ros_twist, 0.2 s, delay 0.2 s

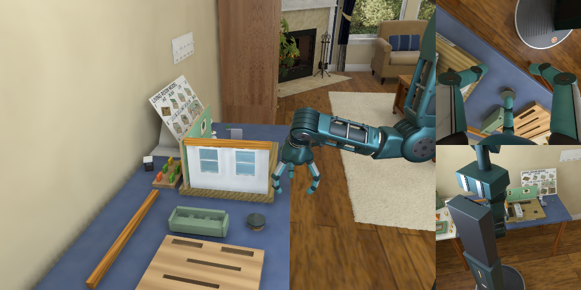R 318 162 113, 4 -1 -100, -78 62 -4, 84, tips 0 -50 152, 44 25 152, -44 25 152. Base. Camera -200 756 631, 75 -48 -44, -56 -83 -5

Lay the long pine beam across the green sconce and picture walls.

twist: {linear: {x: 0.000, y: 0.000, z: 0.000}, angular: {x: 0.00, y: 0.00, z: 0.00}}
gripper: {position: 0.084}
thumb: {thumb_x: 0.000, thumb_y: 0.000, thumb_z: 0.000}
index: {index_x: 0.000, index_y: 0.000, index_z: 0.000}
middle: {middle_x: 0.000, middle_y: 0.000, middle_z: 0.000}
cmd_vel: {linear: {x: 0.000, y: 0.000}, angular: {z: 0.40}}
